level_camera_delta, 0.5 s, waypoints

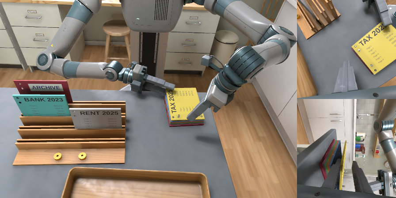R 122 616 672, 95 10 -30, 5 -98 -17, 32. L 174 566 486, -37 93 6, 40 10 91, 0. Base. Camera 1479, 3 71 71, 100 -5 0

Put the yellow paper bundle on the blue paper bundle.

R480495536502496504499 L500500500500500500501 B500500500
